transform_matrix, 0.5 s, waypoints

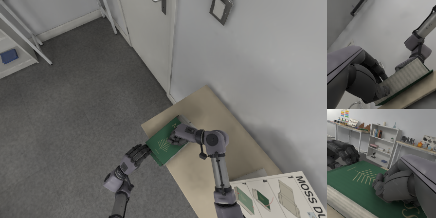R 345 -66 21, -10 51 -86, 68 66 31, 0, tips 34 66 102, 22 42 64, 5 40 64, -11 38 58, -27 37 54. L 307 52 25, 54 -83 -16, -9 14 -99, 10, tips 15 -34 125, 22 -59 126, 5 -59 125, -12 -59 121, -31 -60 110. Base. Head -8 69. Camera 216 -8 792, 36 -5 -93, -14 -99 0
right matrix: -0.727 0.679 -0.099 0.345 0.550 0.663 0.508 -0.066 0.411 0.315 -0.856 0.021; gripper: 0.000; thumb: 0.034 0.066 0.102; index: 0.022 0.042 0.064; middle: 0.005 0.040 0.064; ring: -0.011 0.038 0.058; little: -0.027 0.037 0.054
left matrix: -0.840 -0.087 0.536 0.307 -0.543 0.139 -0.828 0.052 -0.002 -0.986 -0.164 0.025; gripper: 0.010; thumb: 0.015 -0.034 0.125; index: 0.022 -0.059 0.126; middle: 0.005 -0.059 0.125; ring: -0.012 -0.059 0.121; little: -0.031 -0.060 0.110
base: 0.000 0.000 0.000
head: -0.139 1.200

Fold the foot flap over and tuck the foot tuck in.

right matrix: -0.722 0.683 -0.112 0.343 0.547 0.662 0.512 -0.066 0.423 0.309 -0.852 0.014; thumb: 0.032 0.063 0.105; little: -0.027 0.036 0.054
left matrix: -0.840 -0.048 0.541 0.309 -0.543 0.076 -0.836 0.048 -0.001 -0.996 -0.090 0.025; gripper: 0.009; thumb: 0.016 -0.034 0.124; index: 0.021 -0.059 0.125; middle: 0.005 -0.059 0.126; ring: -0.012 -0.060 0.122; little: -0.031 -0.061 0.110
